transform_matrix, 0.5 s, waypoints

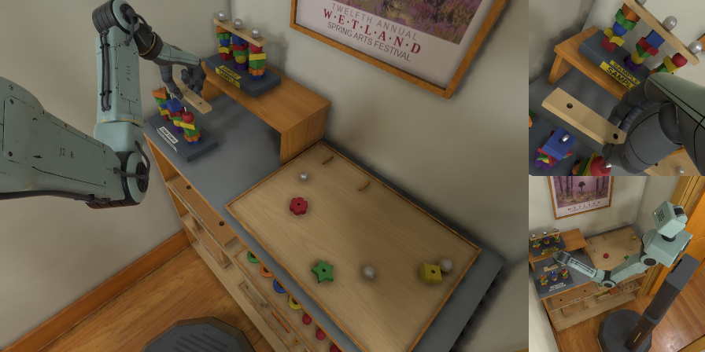R 636 215 198, 0 -1 -100, 90 -43 0, 24, tips 20 35 148, 31 78 150, 8 78 150, -13 52 68. Base. Camera 55 -283 678, 59 25 -76, 39 -92 0
matrix: 0.429 0.903 -0.005 0.636 0.903 -0.429 -0.006 0.215 -0.007 -0.002 -1.000 0.198; gripper: 0.024; thumb: 0.020 0.035 0.148; index: 0.031 0.078 0.150; middle: 0.008 0.078 0.150; ring: -0.013 0.052 0.068
base: 0.000 0.000 0.000

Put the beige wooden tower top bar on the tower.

matrix: 0.427 0.904 -0.001 0.643 0.904 -0.427 0.000 0.249 0.000 -0.001 -1.000 0.199; gripper: 0.009; thumb: 0.022 0.062 0.139; index: 0.029 0.063 0.146; middle: 0.007 0.065 0.145
